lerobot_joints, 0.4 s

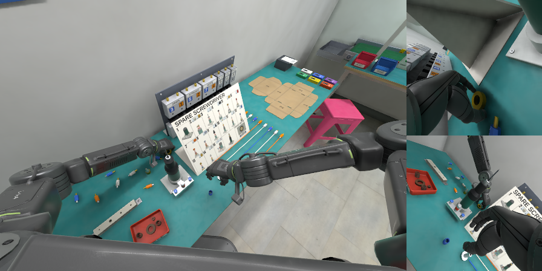R joints 83 40 -118 132 30 -45 56, 343 -27 165, 0 0 -100, 50 87 0, 31, tips 13 18 105, 20 61 105, 5 61 105, -8 34 56, -18 33 50. L joints 42 46 -76 79 54 -22 -14, 541 225 13, 22 14 -97, -63 78 -3, 27, tips 13 -11 104, 12 -65 105, 5 -37 55, -8 -36 48, -18 -35 44. Torso joints 790. Base. Head 4 52. Camera 129 6 703, 61 5 -79, 8 -100 0
{"right_j1.pos": 82.6, "right_j2.pos": 40.1, "right_j3.pos": -118.3, "right_j4.pos": 132.3, "right_j5.pos": 29.9, "right_j6.pos": -44.7, "right_j7.pos": 56.5, "right_grip.pos": 38, "right_thumb_x.pos": 12.8, "right_thumb_y.pos": 17.6, "right_thumb_z.pos": 104.6, "right_index_x.pos": 19.8, "right_index_y.pos": 61.1, "right_index_z.pos": 105.1, "right_middle_x.pos": 5.4, "right_middle_y.pos": 61.1, "right_middle_z.pos": 105.3, "right_ring_x.pos": -8.3, "right_ring_y.pos": 33.9, "right_ring_z.pos": 55.8, "right_little_x.pos": -18.0, "right_little_y.pos": 32.8, "right_little_z.pos": 50.3, "left_j1.pos": 41.7, "left_j2.pos": 46.4, "left_j3.pos": -76.5, "left_j4.pos": 79.5, "left_j5.pos": 54.1, "left_j6.pos": -21.6, "left_j7.pos": -14.5, "left_grip.pos": 34, "left_thumb_x.pos": 12.5, "left_thumb_y.pos": -11.4, "left_thumb_z.pos": 104.2, "left_index_x.pos": 12.3, "left_index_y.pos": -65.2, "left_index_z.pos": 105.0, "left_middle_x.pos": 5.3, "left_middle_y.pos": -37.0, "left_middle_z.pos": 55.2, "left_ring_x.pos": -8.1, "left_ring_y.pos": -35.9, "left_ring_z.pos": 48.0, "left_little_x.pos": -18.5, "left_little_y.pos": -34.5, "left_little_z.pos": 43.9, "t1.pos": 789.5, "forward.pos": 0.0, "left.pos": 0.0, "turn_left.pos": 0.0, "pan.pos": 4.3, "tilt.pos": 52.0}

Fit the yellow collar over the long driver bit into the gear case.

{"right_j1.pos": 82.5, "right_j2.pos": 40.1, "right_j3.pos": -118.3, "right_j4.pos": 132.3, "right_j5.pos": 29.9, "right_j6.pos": -44.7, "right_j7.pos": 56.5, "right_grip.pos": 38, "right_thumb_x.pos": 13.0, "right_thumb_y.pos": 17.5, "right_thumb_z.pos": 104.6, "right_index_x.pos": 19.7, "right_index_y.pos": 61.2, "right_index_z.pos": 105.1, "right_middle_x.pos": 5.3, "right_middle_y.pos": 61.4, "right_middle_z.pos": 105.3, "right_ring_x.pos": -8.3, "right_ring_y.pos": 34.0, "right_ring_z.pos": 55.9, "right_little_x.pos": -17.8, "right_little_y.pos": 32.8, "right_little_z.pos": 50.4, "left_j1.pos": 45.8, "left_j2.pos": 42.3, "left_j3.pos": -74.8, "left_j4.pos": 63.8, "left_j5.pos": 102.2, "left_j6.pos": -32.9, "left_j7.pos": -39.5, "left_grip.pos": 34, "left_thumb_x.pos": 12.6, "left_thumb_y.pos": -11.6, "left_thumb_z.pos": 104.1, "left_index_x.pos": 12.2, "left_index_y.pos": -67.8, "left_index_z.pos": 104.8, "left_middle_x.pos": 5.3, "left_middle_y.pos": -36.2, "left_middle_z.pos": 62.5, "left_ring_x.pos": -8.0, "left_ring_y.pos": -33.2, "left_ring_z.pos": 53.3, "left_little_x.pos": -17.1, "left_little_y.pos": -31.7, "left_little_z.pos": 48.0, "t1.pos": 789.5, "forward.pos": 0.0, "left.pos": 0.1, "turn_left.pos": 0.0, "pan.pos": 4.4, "tilt.pos": 52.0}
